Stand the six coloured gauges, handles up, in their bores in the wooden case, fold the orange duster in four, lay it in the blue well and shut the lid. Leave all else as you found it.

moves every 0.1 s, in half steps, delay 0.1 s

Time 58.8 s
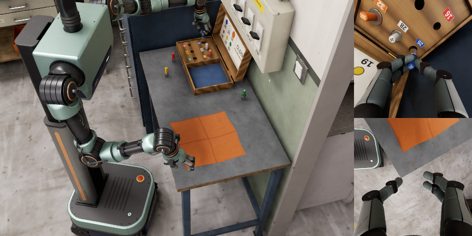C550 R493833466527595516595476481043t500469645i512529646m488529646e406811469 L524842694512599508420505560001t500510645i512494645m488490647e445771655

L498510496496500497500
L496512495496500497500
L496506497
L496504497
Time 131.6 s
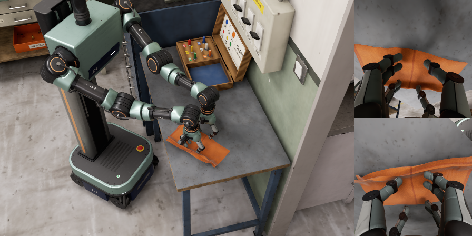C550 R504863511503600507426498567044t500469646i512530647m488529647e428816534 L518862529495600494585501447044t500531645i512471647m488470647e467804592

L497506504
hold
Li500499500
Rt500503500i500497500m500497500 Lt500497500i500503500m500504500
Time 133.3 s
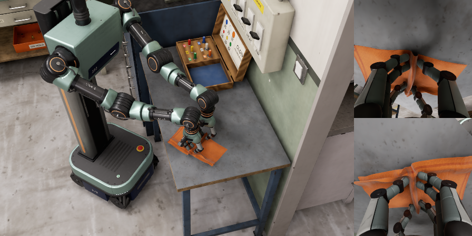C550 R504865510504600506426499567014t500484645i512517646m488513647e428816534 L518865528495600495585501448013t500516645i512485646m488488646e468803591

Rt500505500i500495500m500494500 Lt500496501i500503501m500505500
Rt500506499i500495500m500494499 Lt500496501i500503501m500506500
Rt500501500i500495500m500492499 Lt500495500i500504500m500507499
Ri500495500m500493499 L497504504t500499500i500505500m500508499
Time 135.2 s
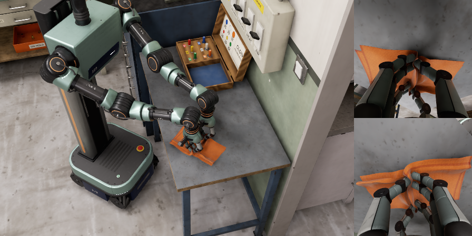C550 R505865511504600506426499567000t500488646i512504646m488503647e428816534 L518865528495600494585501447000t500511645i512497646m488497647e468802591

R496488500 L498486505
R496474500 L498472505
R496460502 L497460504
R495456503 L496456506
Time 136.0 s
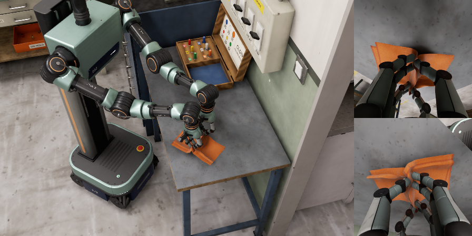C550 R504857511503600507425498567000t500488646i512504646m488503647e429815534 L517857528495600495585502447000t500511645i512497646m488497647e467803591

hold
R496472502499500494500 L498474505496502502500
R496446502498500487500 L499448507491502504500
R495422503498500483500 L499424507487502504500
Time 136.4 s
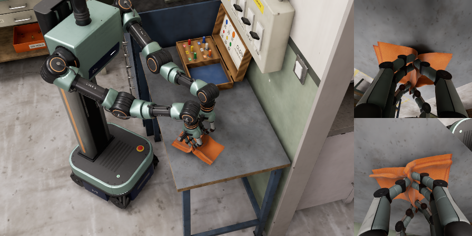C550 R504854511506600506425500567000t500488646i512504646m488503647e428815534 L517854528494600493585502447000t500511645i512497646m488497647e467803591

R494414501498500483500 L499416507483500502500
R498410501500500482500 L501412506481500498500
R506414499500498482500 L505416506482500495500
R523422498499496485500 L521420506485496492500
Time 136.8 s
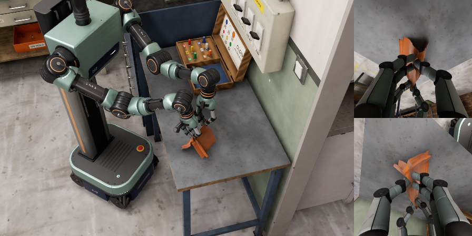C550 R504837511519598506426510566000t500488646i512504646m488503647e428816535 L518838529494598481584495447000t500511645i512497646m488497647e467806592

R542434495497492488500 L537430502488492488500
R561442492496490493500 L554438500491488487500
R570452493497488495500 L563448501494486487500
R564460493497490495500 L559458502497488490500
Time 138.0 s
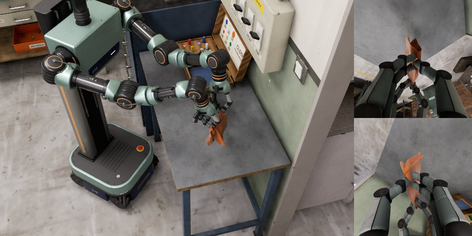C550 R524819509528596506421519558000t500488646i512504646m488503647e437793529 L535819529507596473589481458000t500511645i512497646m488497647e476793594

hold
hold
hold
hold
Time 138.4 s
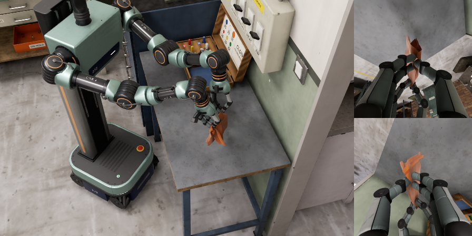C550 R524819509528596506421519558000t500488646i512504646m488503647e437793529 L535819529508596473589481458000t500511645i512497646m488497647e476793594

hold
hold
hold
hold
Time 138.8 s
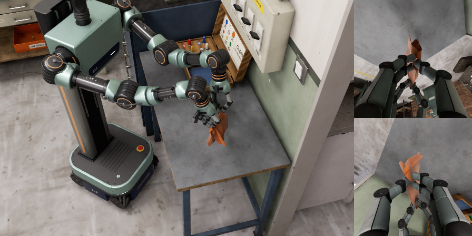C550 R524819509528596506421519558000t500488646i512504646m488503647e437793529 L535819529508596473589481458000t500511645i512497646m488497647e476793594

hold
hold
B500499503
B499498510
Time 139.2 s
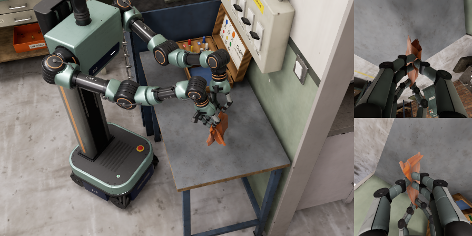C550 R524819509528596506421519558000t500488646i512504646m488503647e437793529 L535819529508596473589481458000t500511645i512497646m488497647e476793594

B498495522
B497492535
B496489546
B495487557
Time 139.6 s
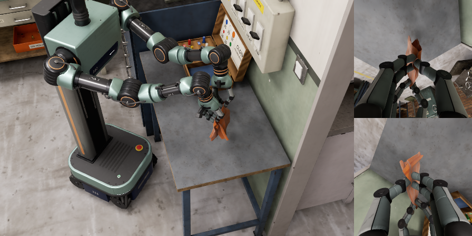C550 R528819518527596508417519552000t500488646i512504646m488503647e440793531 L538819539510596473591481464000t500510645i512497646m488497647e475793599

B494485565
B494484570
B493482578
B493481581
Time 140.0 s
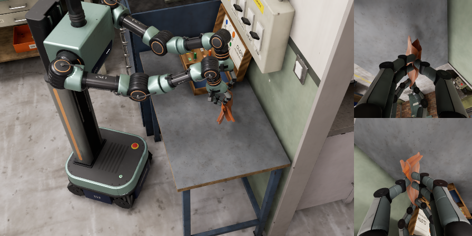C550 R537819544525596513408519535000t500488646i512504646m488503647e448793539 L543819566514596475597481482000t500510645i512497646m488497647e470794612

B493481583
B494482581
B494482582
B494482576
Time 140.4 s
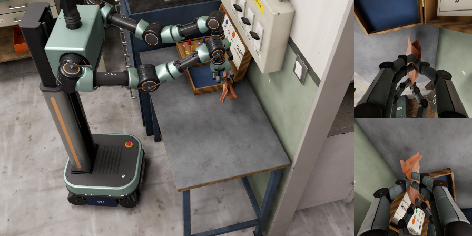C550 R542819578521596519403519513000t500488646i512504646m488503647e456793552 L543819601520596479598481505000t500510645i512498646m488497647e461794629

B494484571
B494486562
B495488555
B496490544
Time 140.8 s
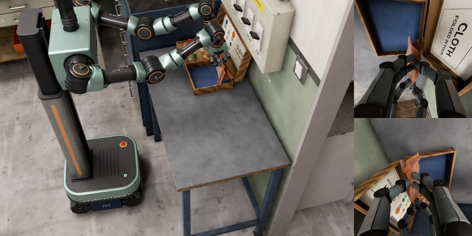C550 R539819607517596522402519493000t500488646i512504646m488503647e460793565 L536819629523596484595481524000t500510645i512498646m488497647e449794641

R498500496 B497493533
B498495521
hold
hold
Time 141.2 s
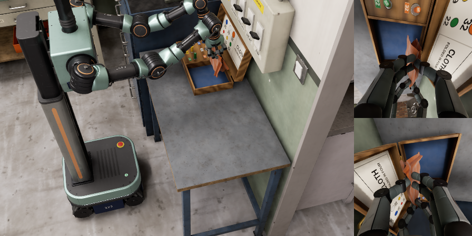C550 R536819619515596524403519485000t500488646i512504646m488503647e461793572 L531819641525596486593481532000t500510645i512498646m488497647e443794646

hold
hold
hold
R496498500 L496498500
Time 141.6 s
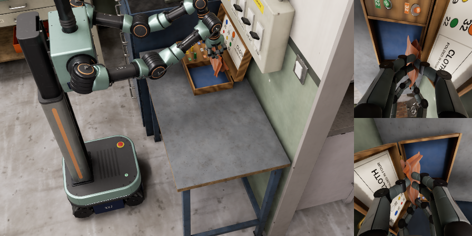C550 R537819619515596524403519485000t500488646i512504646m488503647e461793572 L531819641525596486593481532000t500510645i512498646m488497647e443793646

R497498499500500500500
hold
hold
R496498497
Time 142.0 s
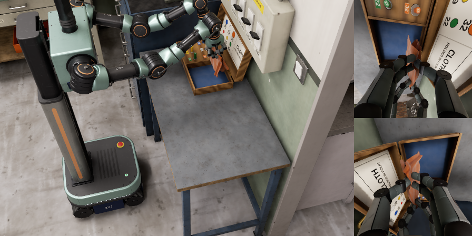C550 R537819619515596524403519485000t500488646i512504646m488503647e461793572 L531819641525596486593481532000t500510645i512498646m488497647e443793646

hold
hold
hold
R519512502502500495500 L518512505502500495500
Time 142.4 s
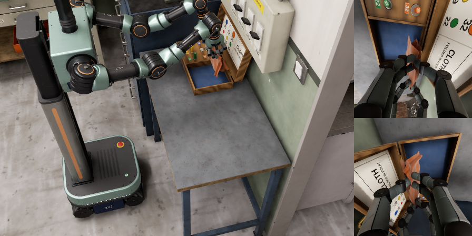C550 R537819619515596524403519485000t500488646i512504646m488503647e461793572 L531819640525596486593481532000t500510645i512498646m488497647e443794646

R538528506503500488500 L539526508504500489500
R546540507504502485500 L547540510505502487500
R541550507503502483500 L543548510504502485500
R524554504502500486500 L523554506504500485500
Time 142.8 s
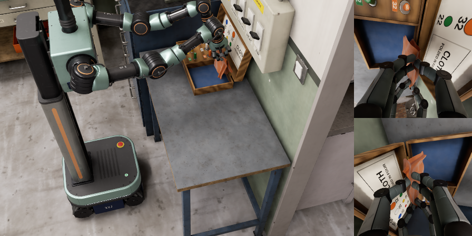C550 R544825620522594525405526486000t500488646i512504646m488503647e462791571 L539825642531594488592474531000t500510645i512498646m488497647e443791647

R504558500502500490500 L505558502503498488500
R484554494501500497500 L485554496500500496500
R470548493499500503500 L471548494499500503500
R460542491500500509500 L458544492497500508500
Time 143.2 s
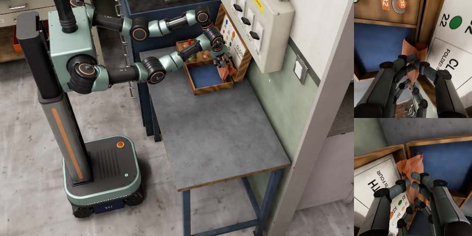C550 R545837621527593526406531486000t500488646i512504646m488503647e460799571 L540836642536593489590469531000t500510645i512498646m488497647e441799646

R452540488499500512500 L451542491495500512500
R446542486501500515500 L446542489494502514500
R444544485501498515500 L444544490492502515500
R446544486503498516500 L446544489491502513500
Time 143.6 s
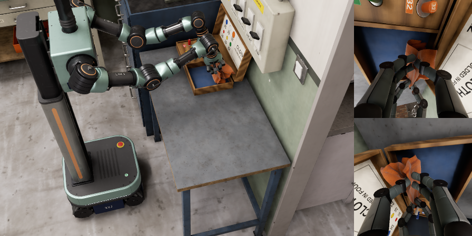C550 R535846618518595526404522486000t500488646i512504646m488503647e455809571 L530846640528595485592477531000t500510645i512498646m488497647e437809644

R446544486505498515500 L446544491490500512500
R454542487505498515500 L451542491489500510500
R459538489506498513500 L456538492489502510500
R463534489505500511500 L462534494488502508500
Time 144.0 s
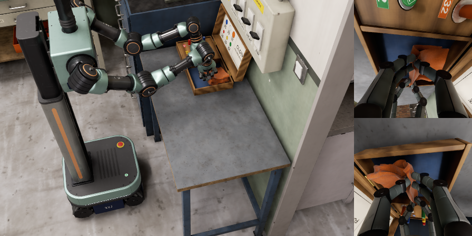C550 R525855616508595529402513485000t500488646i512504646m488503647e450818569 L520855638521595478594487532000t500510645i512498646m488497647e431818643

R468528489507500510500 L467528496490502507500
R479516493 L479518497
L490506498
hold
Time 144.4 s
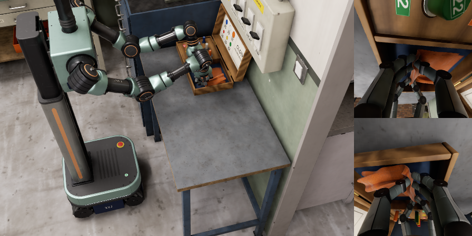C550 R520860614503594533401508485000t500488646i512504646m488503647e446824567 L514860636517595472595492531000t500510645i512498646m488497647e428823643

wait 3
Rt500510495i500496497m500493496 Lt500492496i500503498m500507496
Rt500501498i500505499m500505498 Lt500501499i500493500m500495499
Rt500494499i500512500m500513499 Lt500507500i500486501m500487499
Rt500492500i500513501m500514499 Lt500509501i500485501m500486500
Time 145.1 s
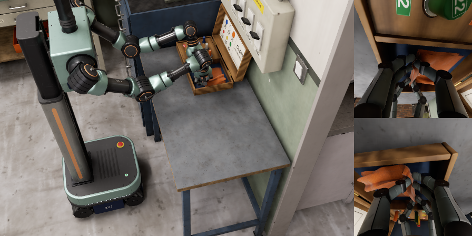C550 R520860614503594533401508485000t500489645i512507645m488506646e446824567 L514860637517595473595492531000t500511645i512494646m488495647e428824643

Rt500493501i500509501 Li500490501m500489500
Rt500497501m500505501 Li500496500m500495500
Lt500501500
hold
R497496499496500502500 L497496499501500502500
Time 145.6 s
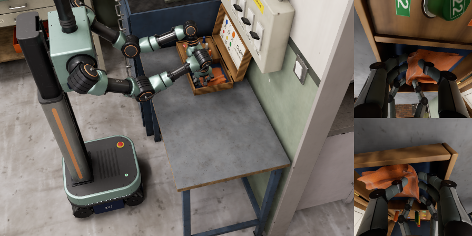C550 R520860614503594533401508485020t500481646i512518646m488518647e446824566 L515860637517595473595492531019t500519646i512483646m488483646e428823643

R497496499495500503500 L496496500502500504500
R495496498495500507500 L494494501502500508500
R492496497495500512500 L491494500502500513500
R488492495492500515500 L488492499502498517500
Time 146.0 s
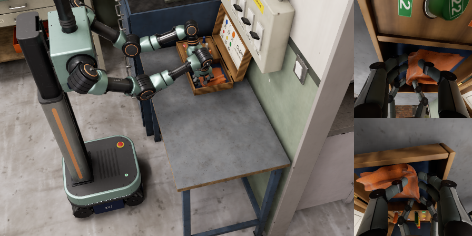C550 R519860614499596529401504485020t500481646i512518646m488518647e447822567 L514860637513596473595496531019t500519646i512483646m488483646e429822643

R486486494490500516500 L486488498501498520500
R487480495493500512500 L486482498501500515500
R491478495497500508500 L489478501500502509500
R496486497 L496486502
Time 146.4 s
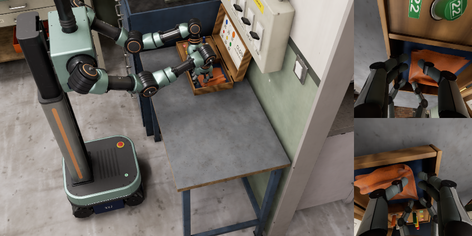C550 R517857613490597524401494485020t500481646i512518646m488518647e451818568 L512857637502597474595506532019t500519646i512483646m488483646e432817644

R504498498 L504498503
R508516503499500498500 L507516501499500498500
R508526503500500496500 L507526501500500496500
R505524502 L505524502
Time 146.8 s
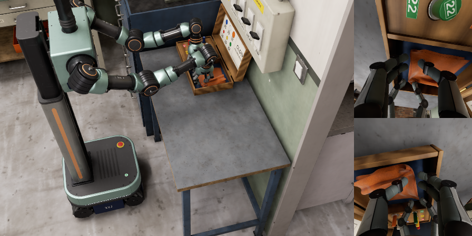C550 R519859613490597524401493485020t500481646i512518646m488518647e452816568 L513859637502596473595507531019t500519646i512483646m488483646e433816645

R502514499 L501514502
R497494499503500496500 L498492501502498495500
R497472499503500492500 L497472499503498492500
R495450498 L496460497502500495500
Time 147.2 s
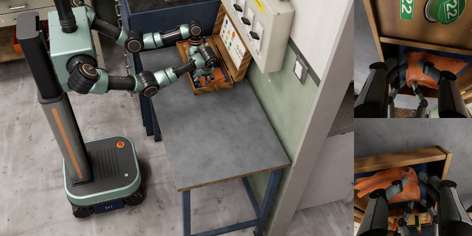C550 R519860613492596525401496485020t500481646i512518646m488518647e452817567 L514860637505597474595504532019t500519646i512482646m488483646e433817645

R496434495501500497500 L497454499
R499424480509498496500 L499440503500502496500
R501422462519496493500 L504428505499498489500
R502434430532496489500 L512424512496480482500
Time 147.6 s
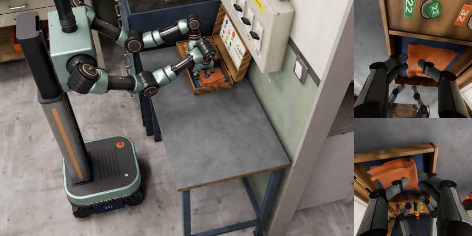C550 R519847611496596529401500484020t500481646i512518646m488518647e452817567 L514850638508596475595500532019t500519646i512482646m488483646e433816644

R503444405542496486500 L519428520491458478500
R501452388552508492500 L525438528481432476500
R502452386555522502500 L528446531472416476500
R500458400552542524500 L533448535460408477500
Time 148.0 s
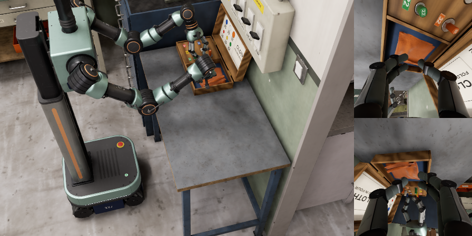C550 R521835593503582557401511489020t500481646i512518646m488518647e452826548 L519836642532591474577491563019t500519646i512482646m488483646e431819646

R500466422543560546500 L533446535447408479500
R500480455531570563500 L532446538436412478500
R498490483518572574500 L532448538427416478500
R497498499512570579500 L534448537419424480500
